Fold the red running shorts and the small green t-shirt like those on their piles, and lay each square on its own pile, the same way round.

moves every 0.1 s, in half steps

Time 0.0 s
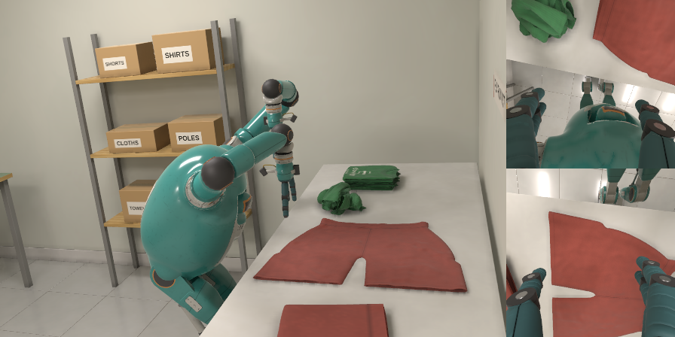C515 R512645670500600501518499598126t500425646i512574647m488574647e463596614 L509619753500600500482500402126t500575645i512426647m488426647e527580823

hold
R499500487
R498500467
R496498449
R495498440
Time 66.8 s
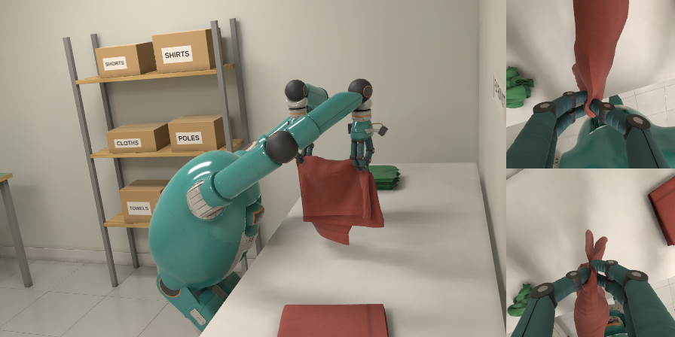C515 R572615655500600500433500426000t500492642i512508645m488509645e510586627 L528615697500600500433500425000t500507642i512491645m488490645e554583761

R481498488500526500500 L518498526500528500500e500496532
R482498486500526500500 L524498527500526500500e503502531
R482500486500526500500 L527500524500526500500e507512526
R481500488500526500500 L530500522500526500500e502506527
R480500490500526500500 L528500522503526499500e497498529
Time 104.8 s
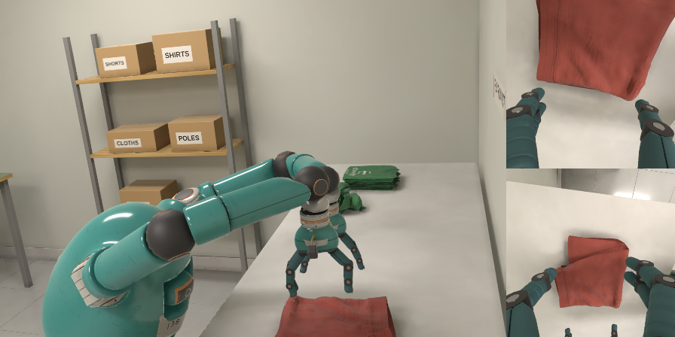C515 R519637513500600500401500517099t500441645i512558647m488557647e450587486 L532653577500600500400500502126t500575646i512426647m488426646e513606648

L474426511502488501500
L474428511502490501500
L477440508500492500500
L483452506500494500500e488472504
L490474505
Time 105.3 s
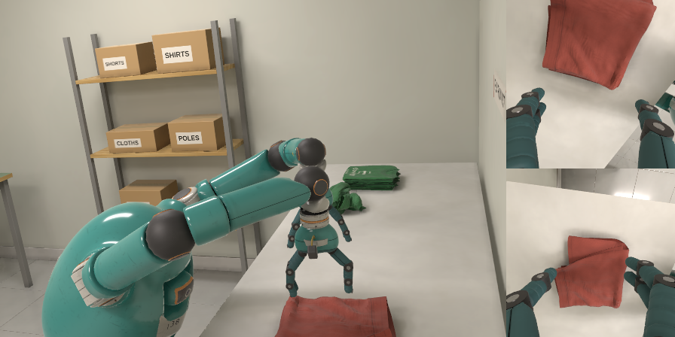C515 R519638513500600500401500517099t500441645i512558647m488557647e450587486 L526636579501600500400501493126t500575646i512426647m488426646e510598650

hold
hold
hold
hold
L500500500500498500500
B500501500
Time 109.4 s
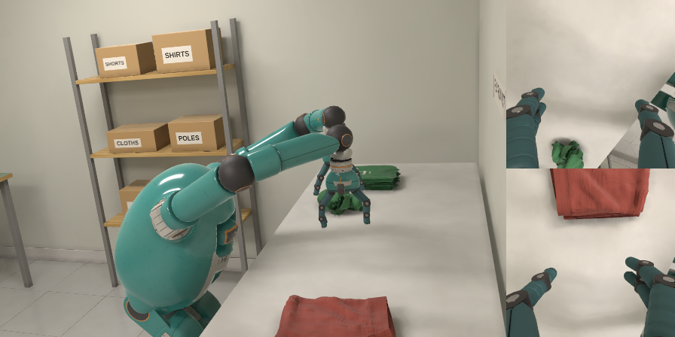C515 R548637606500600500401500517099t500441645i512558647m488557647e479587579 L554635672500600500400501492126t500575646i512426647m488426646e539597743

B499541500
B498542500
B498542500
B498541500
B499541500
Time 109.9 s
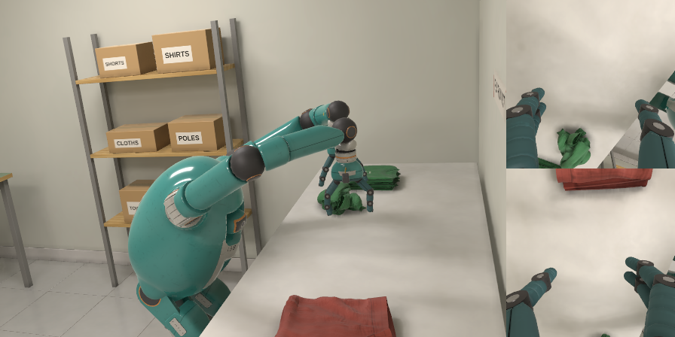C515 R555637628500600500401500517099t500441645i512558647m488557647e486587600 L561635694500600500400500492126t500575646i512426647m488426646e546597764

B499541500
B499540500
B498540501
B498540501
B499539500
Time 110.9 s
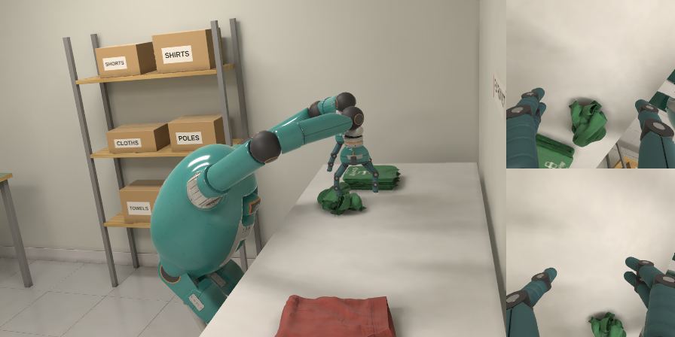C515 R568637668500600500401500517099t500441645i512558647m488557647e499587640 L574635734500600500400500492126t500575646i512426647m488426646e558597804

B499534500
B499534500
B499533500
B499531500
B499530500
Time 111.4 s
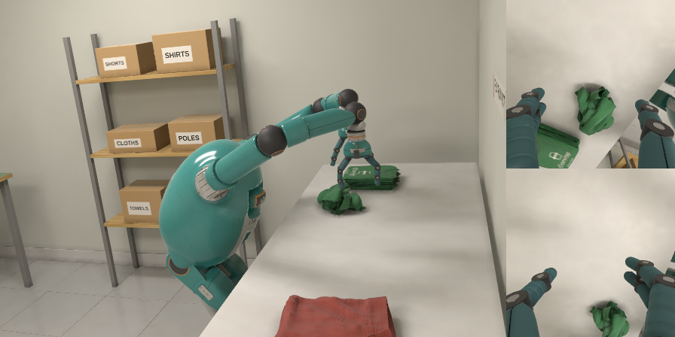C515 R573637685500600500401500517099t500441645i512558647m488557647e504587657 L579635752500600500400500492126t500575646i512426647m488426646e564597821

B499529500
B499528500
B499526500
B499525500
B499523500
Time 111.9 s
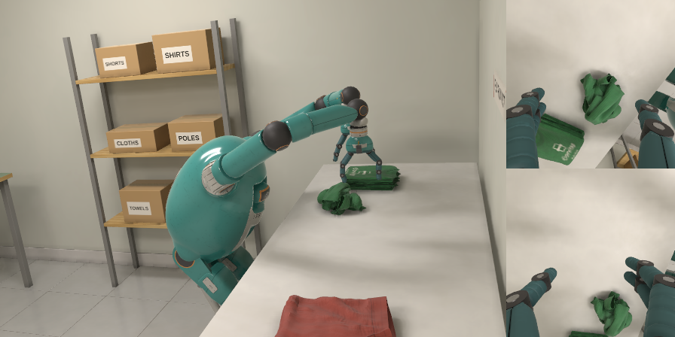C515 R578637699500600500401500517099t500441645i512558647m488557647e508587672 L584635766500600500400500492126t500575646i512426647m488426646e568597836

B499522500
B499521500
B499519500
B500517500
B500516500
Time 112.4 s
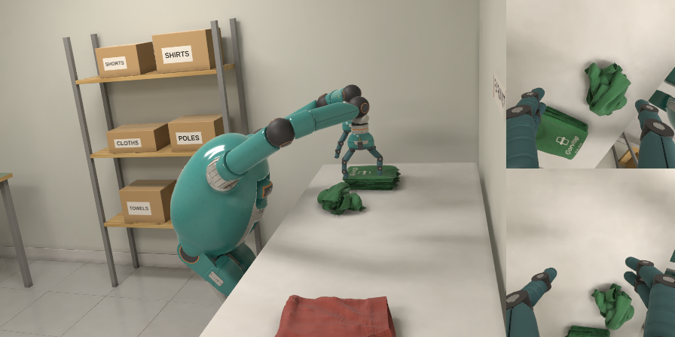C515 R581637710500600500401500517099t500441645i512558647m488557647e512587682 L587635776500600500400500492126t500575646i512426647m488426646e571597846

B499515500
B499513500
B500511500
B500509500
B500507500
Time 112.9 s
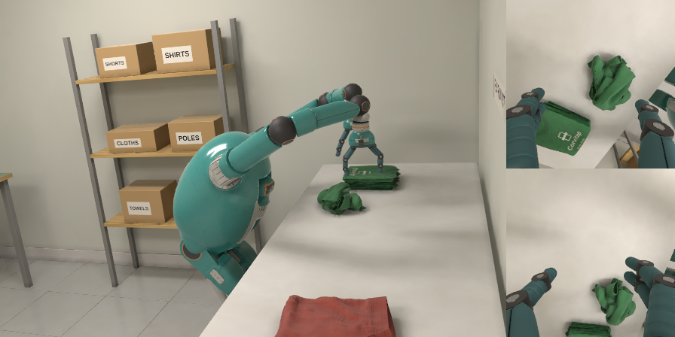C515 R583637716500600500401500517099t500441645i512558647m488557647e514587688 L589635782500600500400500492126t500575646i512426647m488426646e573597852

B500506500
B500504500
B500502500
hold
hold
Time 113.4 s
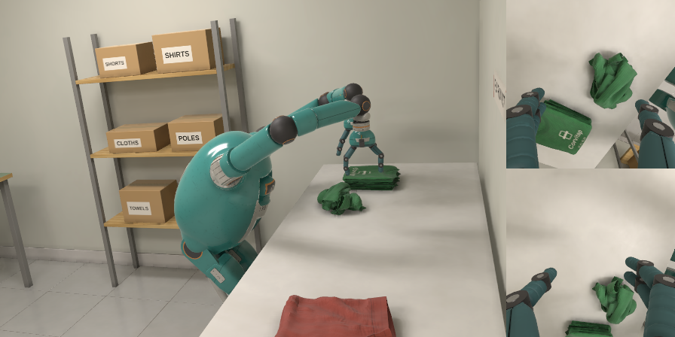C515 R584638718500600500401500517099t500441645i512558647m488557647e514587690 L590635784500600500400500492126t500575646i512426647m488426646e574597854

hold
hold
R492500505501496498500t500501500i500499500m500499500
R480502512504490495500t500502500i500497500m500498500
R473502515505486493500t500502500
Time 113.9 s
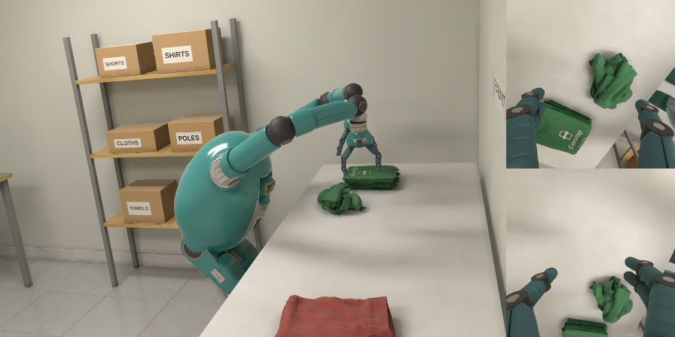C515 R581638719503600502401502512097t500443645i512557647m488556647e512587688 L590635784500600500400500492126t500575646i512426647m488426646e574597854

R472504517505486493500t500504500i500497500m500496500
R470506521505484493500
R470506523505484491500t500512501i500492501m500491501
R467508524507482492500t500503500i500496500m500497500
R466510526507480492500t500504500i500495500m500494500
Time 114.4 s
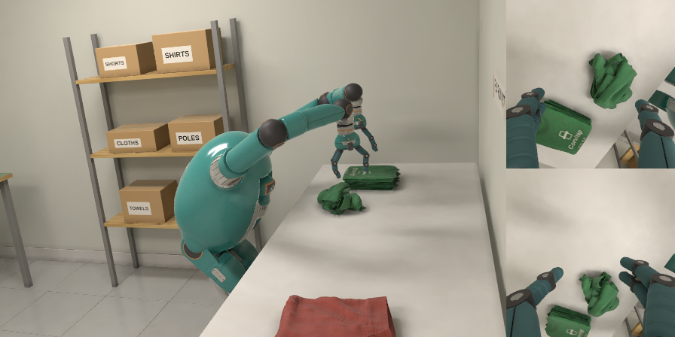C515 R573640726509599508401510497082t500450646i512550647m488550647e505587681 L589635784500600500400500492126t500575646i512426647m488426646e574597854

R466514527507478492500t500497500i500499500m500499500
R467516530508478490500t500501500i500496500m500497500
R468516533509478488500t500502500
R470518533509476488500t500504500i500496500m500495500e479504483
R471522536508476490500t500504500i500496500
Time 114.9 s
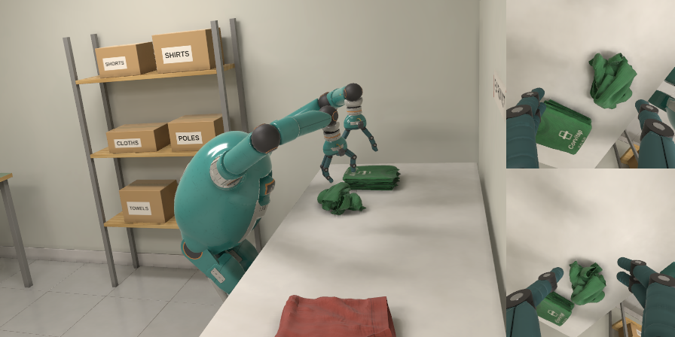C515 R564644735517597518405521477077t500452646i512546647m488545647e499589675 L589635784500600500400500492126t500575646i512426647m488426646e574597854

R473522537508476490500t500503500i500496500m500495500
R477524538509476488500t500503500i500496500m500495500
R478526539509474488500t500506500i500496500m500495500
R481526538509474488500t500503500i500495500m500496500
R485526537507476488500t500504500i500495500m500495500
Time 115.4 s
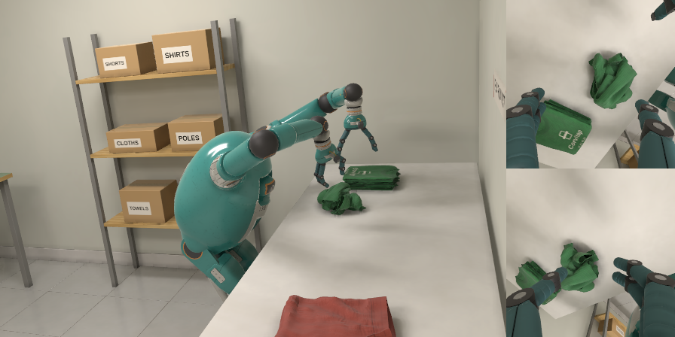C515 R559651745522593529416533458065t500458646i512540647m488539647e497593672 L590635784500600500400500492126t500575646i512426647m488426646e574597854

R489528539506478485500t500505500i500495500
R489530541504478484500i500495500m500496500
R491532539504478484500t500505500m500498500
R493536540504480484500t500505499i500495499m500495499
R493536540503482486500t500503500i500498500m500498500
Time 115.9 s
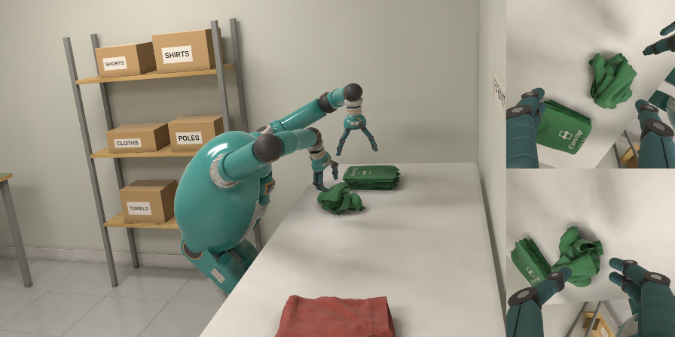C515 R556659756528588537431546444052t500464645i512534647m488534646e500597672 L590635784500600500400500492126t500575646i512426647m488426646e574597854

R496536539503482486500t500506499i500495499m500495499e521510508
R497536535503482486500t500501500i500499500m500499500e522510511
R497534535502484488500t500504500i500496500m500497500
R500532532502486488500t500500501i500500501m500500501
R501530530502486490500i500499500
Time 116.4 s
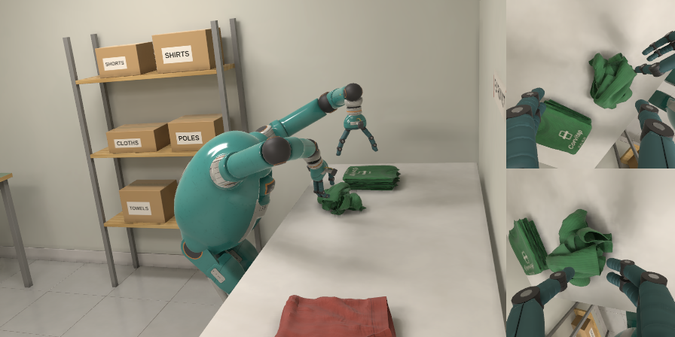C515 R556668766532584544446554435046t500468646i512531647m488531647e506600674 L590635784500600500400500492126t500575646i512426647m488426646e574597854

R501528526504488491500
R501524524503490493500
R501514513m500499500
R500504504501498498500
hold
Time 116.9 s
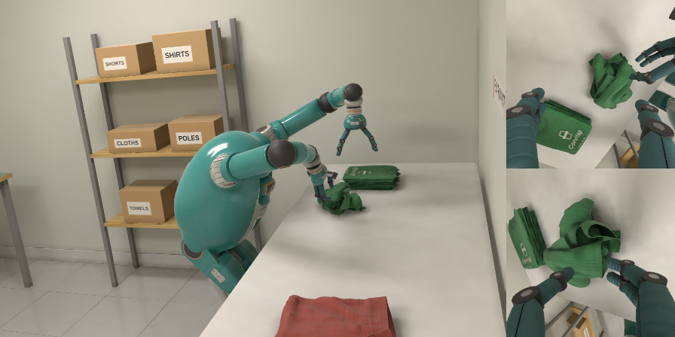C515 R556672770533582547453557433047t500467646i512531646m488531647e510604676 L590635784500600500400500492126t500575646i512426647m488426646e574597854

hold
hold
hold
R503506503
R506514507
R509522510
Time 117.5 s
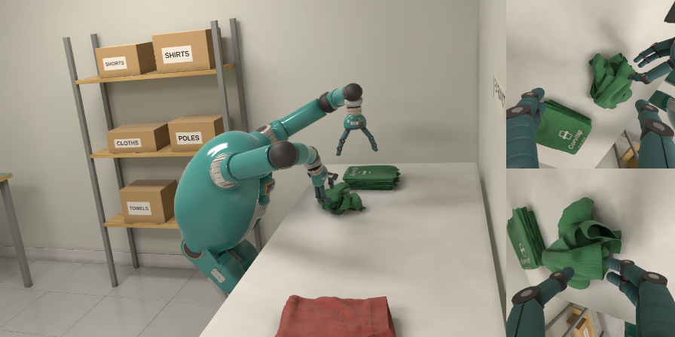C515 R557674771533582547453557433047t500467646i512531646m488531647e512605676 L589635784500600500400500492126t500575646i512426647m488426646e574597854

R510524513e519506516
R508526514e519506516
R508524514e520516514
R508522512
R507518509
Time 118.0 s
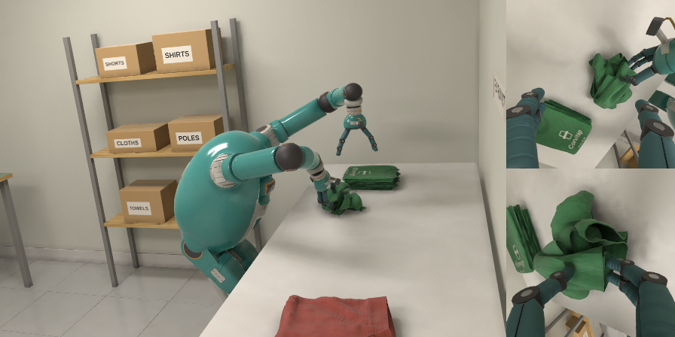C515 R559681774533582547453557433046t500467646i512531646m488531647e517608680 L590635784500600500400500492126t500575646i512426647m488426646e574596854

hold
hold
R500500500
Rt500505499i500497500m500496499
R502500501t500512497i500492499m500491498
Rt500519494i500486497m500485496
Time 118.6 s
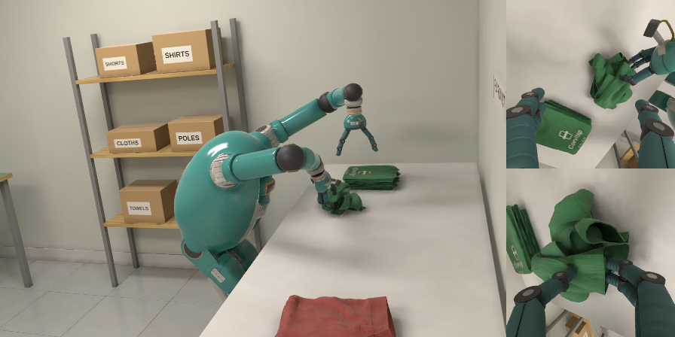C515 R559681775533582547453557433035t500474644i512526646m488526646e518609680 L590635784500600500400500492126t500575646i512426647m488426646e574596854

Rt500516495i500487497m500487497
Rt500509498
R499500502t500501501i500497500m500497500
R501500503t500498502i500500501m500500501
Rt500497503i500502502m500502502
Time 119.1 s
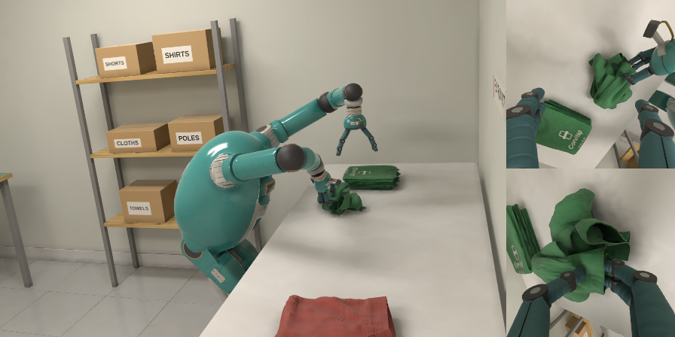C515 R560681775533582547453557433015t500484642i512517644m488516644e518609681 L590635784500600500400500492126t500575646i512426647m488426646e574596854

Rt500494503i500504502m500504502
Rm500504502
R501500503t500501500i500499500m500499500
Rt500508498i500494499m500494499
Rt500517494i500487496m500487496
